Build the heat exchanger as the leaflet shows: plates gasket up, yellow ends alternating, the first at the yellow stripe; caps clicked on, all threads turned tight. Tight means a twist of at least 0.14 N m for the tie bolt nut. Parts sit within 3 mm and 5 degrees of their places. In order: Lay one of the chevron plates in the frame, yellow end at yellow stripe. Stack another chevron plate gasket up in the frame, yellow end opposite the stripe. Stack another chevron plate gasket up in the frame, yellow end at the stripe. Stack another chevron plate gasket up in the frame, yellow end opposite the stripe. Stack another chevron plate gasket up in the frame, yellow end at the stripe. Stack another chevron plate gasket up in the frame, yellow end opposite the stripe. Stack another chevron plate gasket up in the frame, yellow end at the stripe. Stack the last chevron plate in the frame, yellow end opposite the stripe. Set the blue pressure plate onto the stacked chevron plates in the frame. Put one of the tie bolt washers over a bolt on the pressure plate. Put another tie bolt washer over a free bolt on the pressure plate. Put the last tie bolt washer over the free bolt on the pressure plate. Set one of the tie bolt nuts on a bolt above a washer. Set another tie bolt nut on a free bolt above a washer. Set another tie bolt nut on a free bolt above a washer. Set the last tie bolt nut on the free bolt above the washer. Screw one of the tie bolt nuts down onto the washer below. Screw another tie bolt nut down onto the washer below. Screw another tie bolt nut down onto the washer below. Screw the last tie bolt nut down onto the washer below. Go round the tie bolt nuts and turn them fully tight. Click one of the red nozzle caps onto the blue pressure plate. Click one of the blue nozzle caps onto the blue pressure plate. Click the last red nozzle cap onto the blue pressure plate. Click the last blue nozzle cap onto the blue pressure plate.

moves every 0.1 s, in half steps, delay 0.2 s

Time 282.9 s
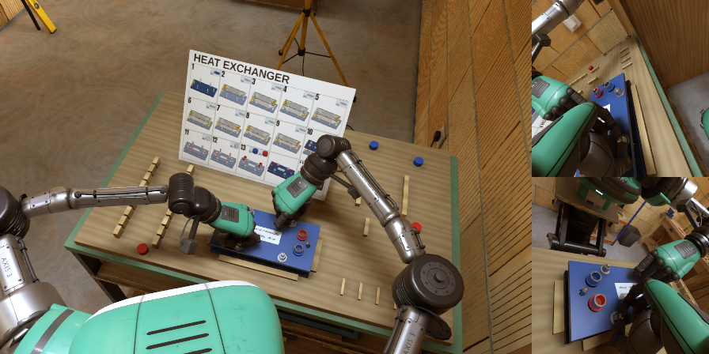C554 R523711370499600501417500444000t517536606i518559608m506543565r490541558l479540553e577668312 L493713352500600501400500500002t520464607i518441609m507455563r490457556l478458551e386660338

R502502498500538500500
R502502498500538498500t503519488m500501499r499501499
R500502500500526500500
hold
hold
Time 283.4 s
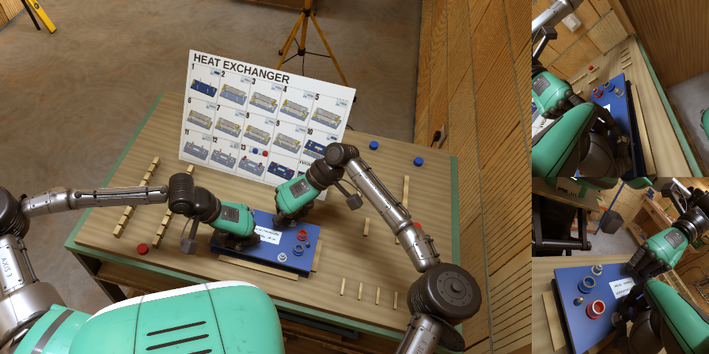C554 R524711369500600501405500468001t514536606i518559608m506545563r490542556l478541551e583667307 L493713352500600501400500500002t520464607i518441609m507455563r490457556l478458551e386660338

R500502500500510498500
R500502500500516498500
R500502500500512500500
hold
hold
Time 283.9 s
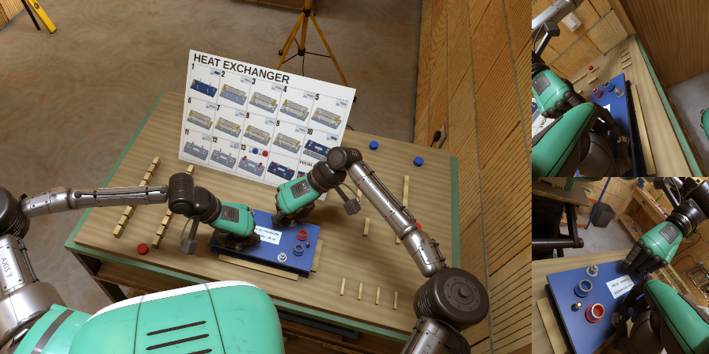C554 R524711369500600501403500475001t513536606i518559608m506545563r490543556l478541551e585667305 L493713352500600501400500500002t520464607i518441609m507455563r490457556l478458551e386660338

R500502502500498500500t503510495i502489494
R500504502500494500500t500500501i500499500
R500504502500490500500t500499500i500501500
R500504502500482500500t500498500i500502500
R500502502500458500500t500497501i500503500
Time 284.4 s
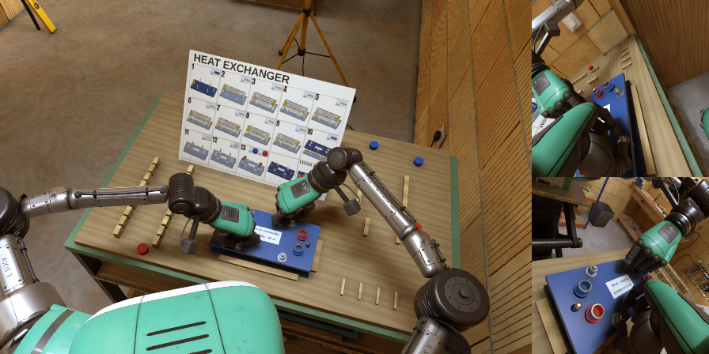C554 R524711369500600501404500473002t513535606i518559608m506545563r490543556l478541551e584667306 L493713352500600501400500500002t520464607i518441609m507455563r490457556l478458551e386660338

R500498500500440500500t500497500i500503500e451496537
R498498500500456500500t501496500i499505500m500499504r500499502l500499501
Rt503496500i500503500m500499506r500498506l501498505
R500500498t503497500m500500506r500500505l500499504
Rt503499500i500500499m500500506r500499503l500499503
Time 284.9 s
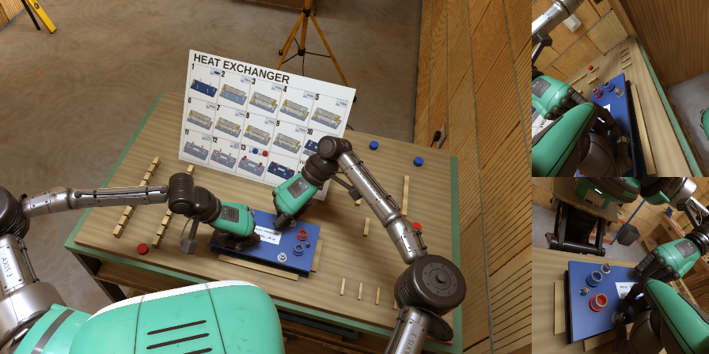C554 R524711370499600501418500443007t513532606i518564609m506545563r490542556l478541551e576667312 L493713352500600501400500500001t520464607i518441609m507455563r490457556l478458551e386660338

Rm500500505r500500502l500500502
Rt501500500m500499504r500500502
Rr500500502l501500502
Rr500500502
R502498498m500500501r500500502l500500502
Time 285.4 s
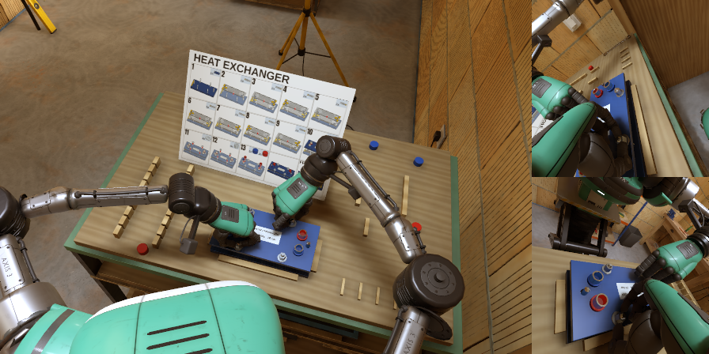C554 R524712369500600501418500442010t517529606i518566608m506543573r490541563l478540557e576667312 L493713352500600501400500500002t520464607i518441609m507455563r490457556l478458551e386660338

Rr500500502l500500502
Ri500499500
Rr500499501
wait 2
Rt500505500i500495500
hold
Ri500495500
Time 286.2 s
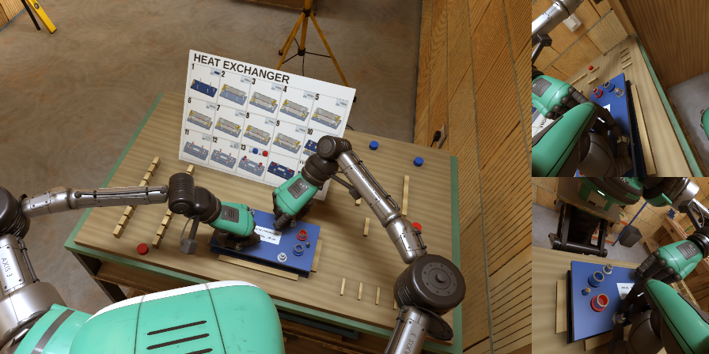C554 R524711369500600501418500442010t517529606i518565608m506543574r490540566l478539560e577667312 L493713352500600501400500500002t520464607i518441609m507455563r490457556l478458551e386660338

Ri500499500
Rt500501500
Rt500502500i500501500
Rt500503500
hold
Rt500500499i500497499
Rt501503497i501494497m500500498r500500498l501500498
Rt502506495i502491495m500500497r500500497
Rt502507496i502491496m500500497l501500497
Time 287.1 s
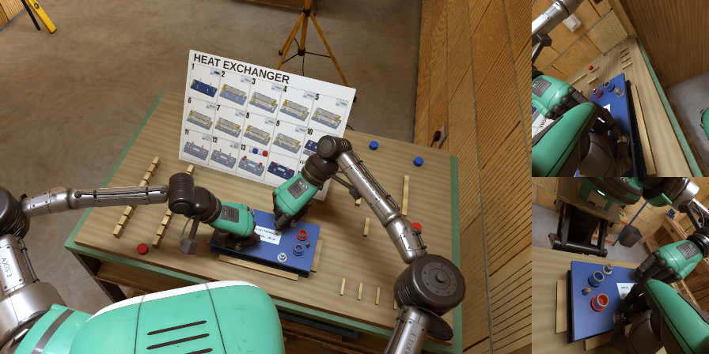C554 R524711369500600501418500442001t517536606i518560608m507543573r490540565l479539559e577667312 L493713352500600501400500500002t520464607i518441609m507455563r490457556l478458551e386660338

Rm500500497r500500497 Lt503480487
Rt500507497m500500497r500500497l501500498
Rm500500497l500500498
Rm500500497r500500497l500500498
Rm500500497l500500498
hold
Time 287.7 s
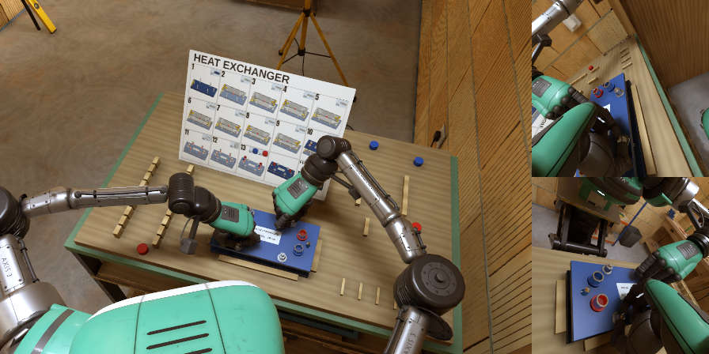C554 R524711369500600501418500442001t518536606i519560608m507543568r490540560l479540555e577667312 L493713352500600501400500500002t520464607i518441609m507455563r490457556l478458551e386660338

Ri501491495m500500497r500501498l500501498
hold
hold
Rt501507496m500501499r500501498l500501499
hold
hold
Rm500501499r500502499l500501499
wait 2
Rt501505497i501496497m500499502r500499501l500499501
Rt500498500i500504500m500499503r500498502l500499502
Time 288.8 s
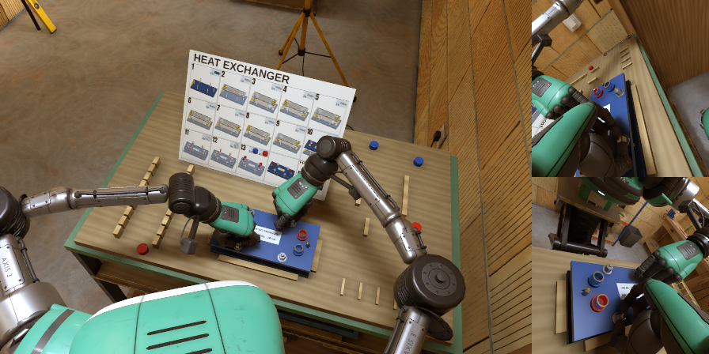C554 R524711369500600501418500442001t517536606i518560608m507545563r490543556l478542551e577667312 L493713352500600501400500500002t520464607i518441609m507455563r490457556l478458551e386660338

Rt499497500i501505500m500499503r500498503l501499503
Rt495497500i504503500m500500503r500499503
Rt491499500i508499500l501500502
Rt490502500i510496500m500500502r500500502
Rt493504500i507495500l500500501
Rt500507499i501493499m500500501
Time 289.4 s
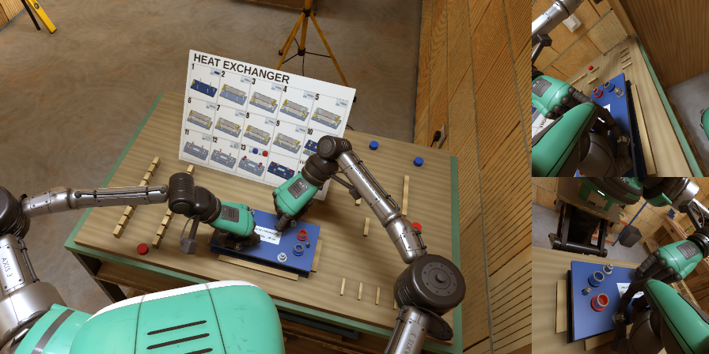C554 R524711369500600501418500442005t511534605i524563608m507544567r490541560l479541554e577667312 L493713352500600501400500500002t520464607i518441609m507455563r490457556l478458551e386660338

Rt506510498i495490497m500500501r500500501l500500501
Rt508512496i493489495
Rt508507497m500500501
Ri495492496r500500501
Rt509507496m500500501
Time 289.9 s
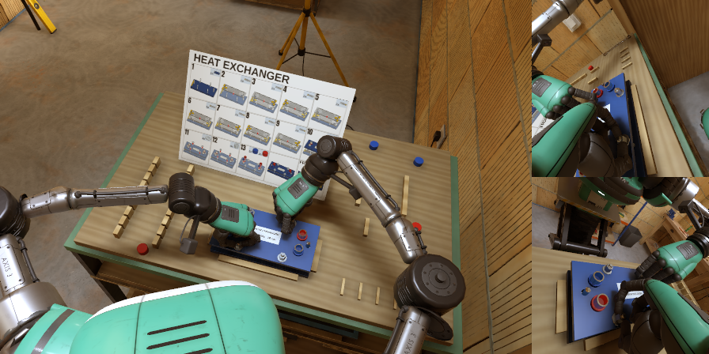C554 R524711369500600501418500442000t508540606i527556608m507544569r490541561l478541555e577667312 L493713352500600501400500500002t520464607i518441609m507455563r490457556l478458551e386660338

Ri496492495
R498502502500500500500t510508496l500499501
Rt510508495
Rt511508495
Ri496492494
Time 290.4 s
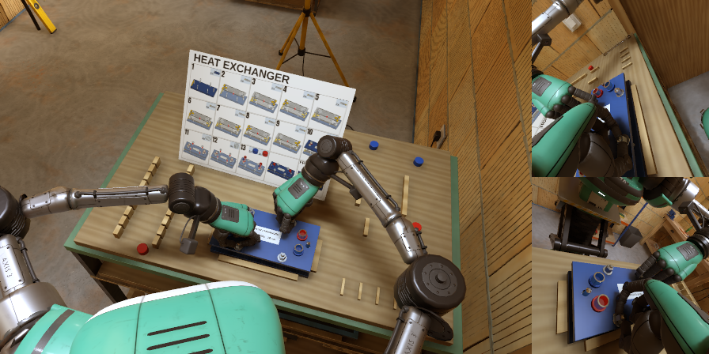C554 R524711369500600501419500442000t507539606i525557609m506544570r491541562l478540556e576667312 L493713352500600501400500500002t520464607i518441609m507455563r490457556l478458551e386660338

hold
Rt505498500i499501499
Rt504496500i502503499
Rt501496499i503504499
Rt499498500i503502500
